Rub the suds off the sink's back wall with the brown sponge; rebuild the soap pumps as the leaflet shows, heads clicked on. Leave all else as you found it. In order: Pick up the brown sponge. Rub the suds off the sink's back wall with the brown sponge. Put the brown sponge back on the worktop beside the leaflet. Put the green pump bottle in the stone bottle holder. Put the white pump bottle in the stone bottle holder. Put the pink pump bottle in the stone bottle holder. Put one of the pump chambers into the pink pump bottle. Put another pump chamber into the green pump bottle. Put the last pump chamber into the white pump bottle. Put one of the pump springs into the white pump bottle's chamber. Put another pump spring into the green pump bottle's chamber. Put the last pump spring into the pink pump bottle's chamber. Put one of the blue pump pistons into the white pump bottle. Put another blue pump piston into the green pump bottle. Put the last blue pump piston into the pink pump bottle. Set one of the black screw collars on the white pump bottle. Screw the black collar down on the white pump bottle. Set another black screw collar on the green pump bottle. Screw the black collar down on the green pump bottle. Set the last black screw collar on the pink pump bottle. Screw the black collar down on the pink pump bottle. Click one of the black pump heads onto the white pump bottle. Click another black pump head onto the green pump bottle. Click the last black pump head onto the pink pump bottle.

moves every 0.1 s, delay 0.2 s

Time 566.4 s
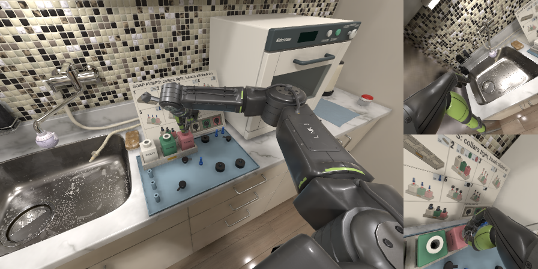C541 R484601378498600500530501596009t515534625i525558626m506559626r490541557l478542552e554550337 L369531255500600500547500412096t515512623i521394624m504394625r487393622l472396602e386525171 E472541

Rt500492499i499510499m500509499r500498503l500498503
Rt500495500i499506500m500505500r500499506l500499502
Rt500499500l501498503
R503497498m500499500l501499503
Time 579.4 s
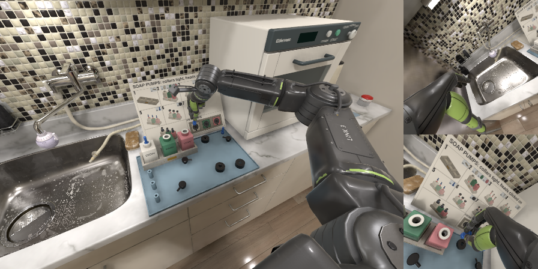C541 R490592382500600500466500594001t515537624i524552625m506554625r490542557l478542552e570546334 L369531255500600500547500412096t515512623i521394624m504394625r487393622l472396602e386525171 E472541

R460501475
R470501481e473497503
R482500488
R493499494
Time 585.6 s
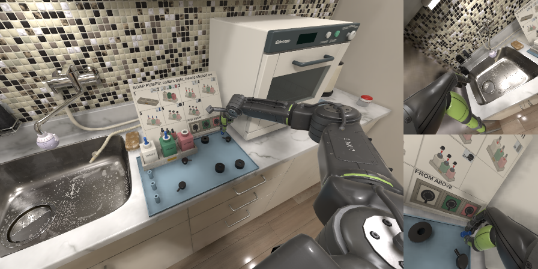C541 R530624406500600500492500600004t515536625i524555626m507555626r490540566l479539560e585558328 L369532255500600500547500412096t515512623i521394624m504394625r487393622l472396602e385527171 E472541

R496493497t500505498i499497499m500498499r500501499l500500499
R491486493t501510496i499496497m499497497r500500497l500500497
R483476488t501511496i499497498l501500497
R476468483t501511497i499495498m499495498r500500497
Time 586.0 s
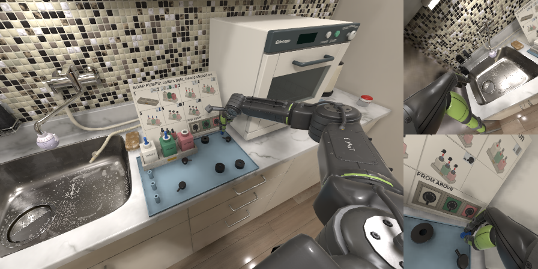C541 R526620404500600500492500600001t515538624i524553625m506555625r490540564l479539558e585558328 L369532255500600500547500412096t515512623i521394624m504394625r487393622l472396602e385527171 E472541

R470465480t501509498m500494498r500500497l501501497
R467466478t501508498r500500497
R465468477e485486507 Le500500500
R464471477r500500497l500500498e481487508
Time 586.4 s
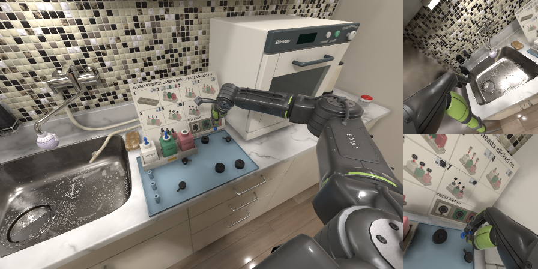C541 R513605396500600500492500600000t515538624i524553625m506554625r490540561l479540555e582553330 L369532255500600500547500412096t515512623i521394624m504394625r487393622l472396602e385526171 E472541

R463474475e478487508
R462478474
R461484474r500501498l500501498
R463490475
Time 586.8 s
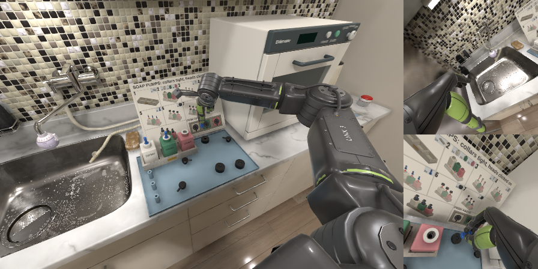C541 R498595386500600500492500600000t515538624i524553625m506554625r491540558l479540553e573547333 L369532255500600500547500412096t515512623i521394624m504394625r487393622l472396602e386526171 E472541

R472496481
R482499488r499501499l500501499
R493500494
hold
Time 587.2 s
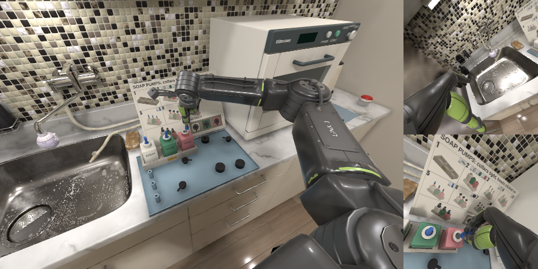C541 R485593377500600500492500600000t515538624i524553625m506554625r490541557l478541551e564546335 L369532255500600500547500412096t515512623i521394624m504394625r487393622l472396602e386526171 E472541

Rr500502499
hold
hold
R500502499501500500500
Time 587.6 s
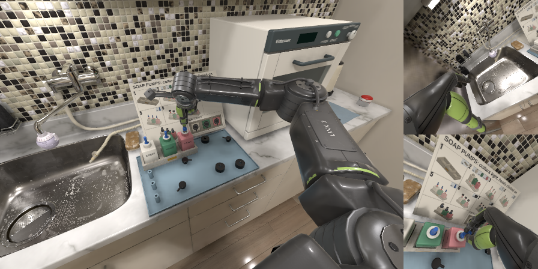C541 R485593377500600500492500600000t515538624i524553625m506554625r490543556l478541551e563546335 L369532255500600500547500412096t515512623i521394624m504394625r487393622l472396602e386526171 E472541

R500504499503500499500
R501506499
R502506500
R502507500
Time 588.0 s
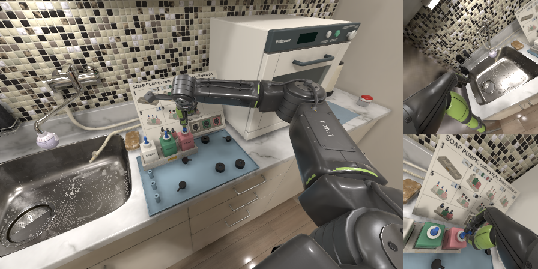C541 R485596377501600502492498600000t515538624i524553625m506554625r490543556l478541551e563547336 L369532255500600500547500412096t515512623i521394624m504394625r487393622l472396602e386526171 E472541

R501508500
R501505499
hold
hold
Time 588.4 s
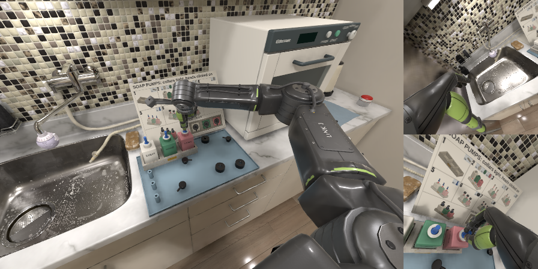C541 R485598377501600502492498600000t515538624i524553625m506554625r490543556l478541551e563549336 L369532255500600500547500412096t515512623i521394624m504394625r487393622l472396602e386526171 E472541

hold
Rt501505498i499497499m500496498
Rt500501500i500499500m500499500
Rt500498500i500502500m500502500
Rt500497500i500504500m500504500
Rt500493500i501510500m500508500r500499501l500499501
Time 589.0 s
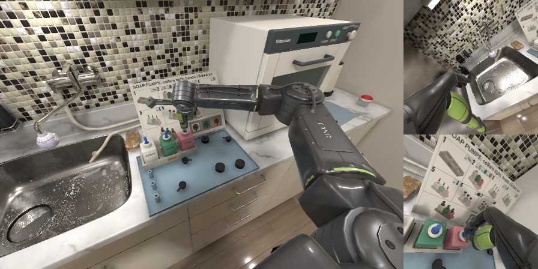C541 R485598377501600502492498600002t515537625i524553626m506555626r490543556l478541551e563549336 L369532255500600500547500412096t515512623i521394624m504394625r487393622l472396602e386526171 E472541

Rt500492500i500514500m500511500r500499502l501497503
Ri499509500m500508500r500499505l500498505
Ri499503500m500503500r500499504
Rm500499500r500499507l500500502
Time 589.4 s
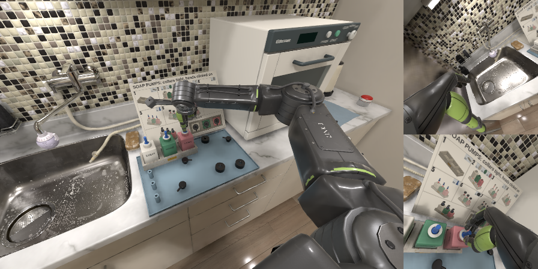C541 R485598377501600502492498600022t515529625i524566626m506566626r490542558l479539554e563549336 L369532255500600500547500412096t515512623i521394624m504394625r487393622l472396602e386526171 E472541

Rl500501503
R502497500i500499500r500499504
R504490501500499500500r500500502l500500503e504493499
R509487505500495500500t500491500i500509500m500509500
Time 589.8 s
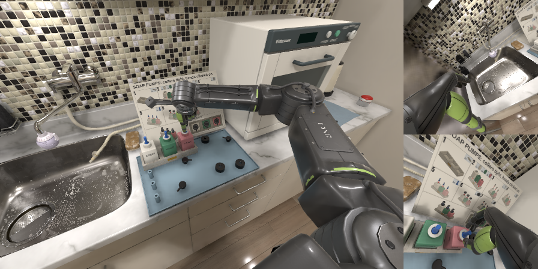C541 R485598377501600502492498600022t515528624i524565626m506565626r490540565l478540557e563549336 L369532255500600500547500412096t515512623i521394624m504394625r487393622l472396602e386526171 E472541

R520496512500485500500t500485500i500515500m500516500l501500501
R529509518499476500500l501500501
R529519518499469501500
R525525515499466501500
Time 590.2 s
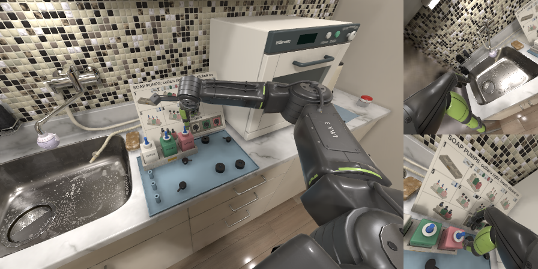C541 R492598383501600502471499596047t515516625i524578626m506579626r490540566l479539559e573549333 L369532255500600500547500412096t515512623i521394624m504394625r487393622l472396602e386527171 E472541

R522529513499467500500
R520530513499469500500
R520533513500471501500
R519535512500473501500
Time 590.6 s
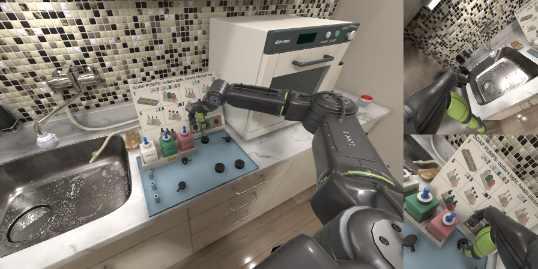C541 R500609388501600500433501574052t515513624i524580626m506581626r490540566l479539560e582555330 L369532255500600500547500412096t515512623i521394624m504394625r487393622l472396602e385527171 E472541

R515530509500480501500
R509520505501487501500e494509502
R505509502501493500500e496503501
hold
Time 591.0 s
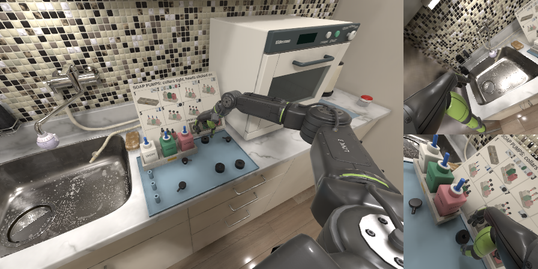C541 R507622393499600499411500546052t515513624i524580626m506581626r490540566l479539560e581562329 L369532255500600500547500412096t515512623i521394624m504394625r487393622l472396602e385527171 E472541

hold
hold
R501499499
hold
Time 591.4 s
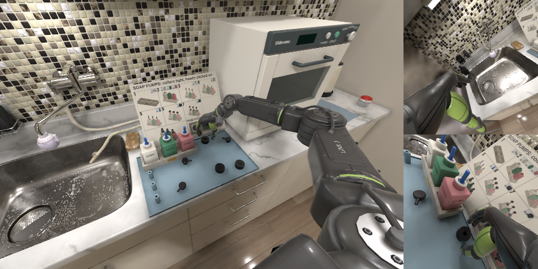C541 R508624393500600500410500543052t515513624i524580626m506581626r490540566l479539560e580563330 L369533255500600500547500412096t515512623i521394624m504394625r487393622l472396602e385527171 E472541

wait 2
R499505499
R498511499t500507500i500494500m500494500
R498513499t500513500i500488500m500487500
R499511500i500489500
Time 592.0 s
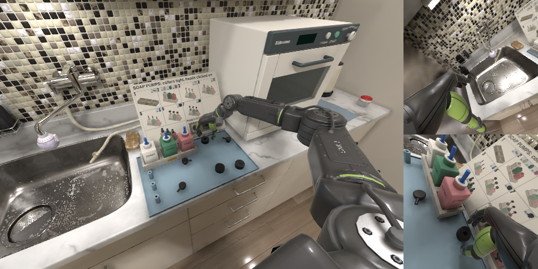C541 R507627393500600500410500543049t515515625i524579626m506579626r490540566l479539560e580564330 L369533255500600500547500412096t515512623i521394624m504394625r487393622l472396602e385527171 E472541

R501507499t500505499i500497499m500498499l500500499
Rt501510498i499497499m500498498r500500497l500500498
R502502499t502517496i499494498m500494497l500500497
Ri499492498r500500497
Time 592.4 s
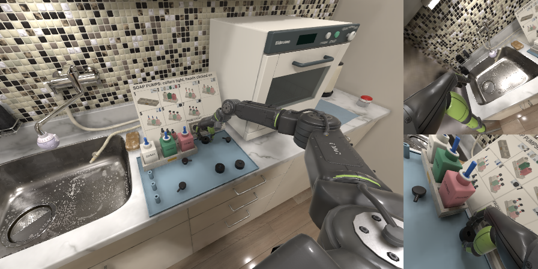C541 R507630393499600500410499543035t515522624i524571625m506572625r490540566l479539559e579566330 L369533255500600500547500412096t515512623i521394624m504394625r487393622l472396602e385527171 E472541

Rt501516496i499491498m500492498r500500497l501501498
R501499499r500500497l501501498
R501492499500497500500r500500497l501501498
R501483499500495500500r500500497l500500498
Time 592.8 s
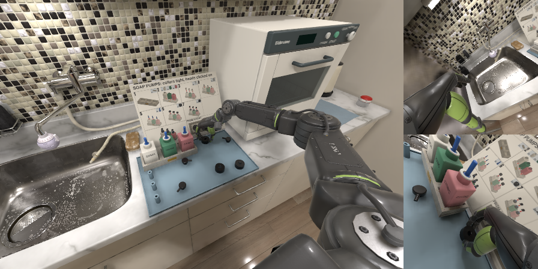C541 R507630393500600500409500542032t515524624i524571625m506571625r490540561l479540555e579566330 L369533255500600500547500412096t515512623i521394624m504394625r487393622l472396602e385527171 E472541

R501467500500491500500
R500453500500488500500r500501497l500500498
R500447499500486500500e494481505
R499447498500485500500e490478507
